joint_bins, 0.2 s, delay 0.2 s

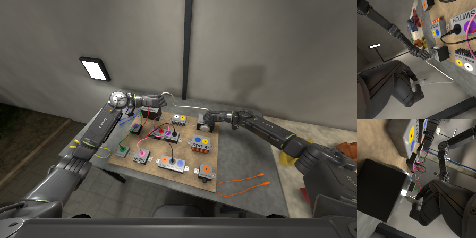R joints 49 47 -69 73 -25 42 7, 603 -164 102, 80 46 -38, -46 88 8, 0, tips 15 30 90, 16 48 91, 5 38 53, -9 36 47, -18 35 42. L joints 34 31 -27 94 -85 55 57, 591 79 220, 79 -48 -38, 49 87 -7, 1, tips 15 -29 90, 15 -48 91, 5 -37 53, -9 -35 47, -18 -35 43. Torso joints 822. Base. Head 0 50. Camera 131 0 622, 64 0 -77, 0 -100 0

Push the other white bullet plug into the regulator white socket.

126 128 129 127 128 129 126 1 128 128 128 128 128 128 128 128 128 128 128 128 128 128 128 128 128 128 128 128 128 128 0 128 128 128 128 128 128 128 128 128 128 128 128 128 128 128 128 128 128 128 128 128
